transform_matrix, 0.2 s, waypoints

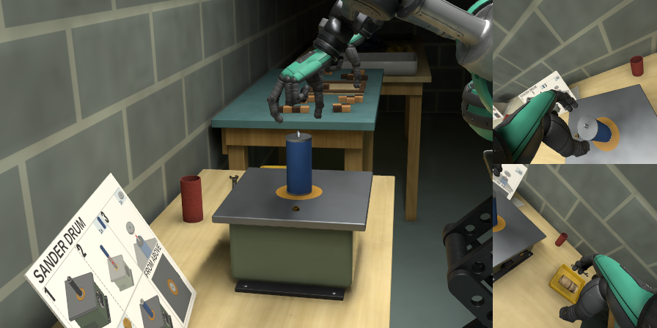R 408 -336 339, 0 -1 -100, 98 18 -1, 76, tips 15 1 125, 24 92 126, 6 92 125, -10 40 66, -22 39 59. L 454 7 338, 0 0 -100, -91 -42 0, 68, tips 15 -5 124, 24 -88 126, 6 -88 126, -10 -41 66, -22 -39 59. Base. Camera 237 1272 633, 24 -92 -30, -97 -24 -4
right matrix: -0.176 0.984 -0.005 0.408 0.984 0.176 -0.011 -0.336 -0.010 -0.007 -1.000 0.339; gripper: 0.076; thumb: 0.015 0.001 0.125; index: 0.024 0.092 0.126; middle: 0.006 0.092 0.125; ring: -0.010 0.040 0.066; little: -0.022 0.039 0.059
left matrix: 0.417 -0.909 -0.004 0.454 -0.909 -0.417 0.004 0.007 -0.005 0.002 -1.000 0.338; gripper: 0.068; thumb: 0.015 -0.005 0.124; index: 0.024 -0.088 0.126; middle: 0.006 -0.088 0.126; ring: -0.010 -0.041 0.066; little: -0.022 -0.039 0.059
base: 0.000 0.000 0.000

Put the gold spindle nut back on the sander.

right middle: 0.006 0.093 0.125; ring: -0.010 0.041 0.065; little: -0.021 0.039 0.058
left gripper: 0.066; thumb: 0.015 0.005 0.124; index: 0.019 -0.099 0.126; middle: 0.004 -0.053 0.106; ring: -0.010 -0.041 0.065
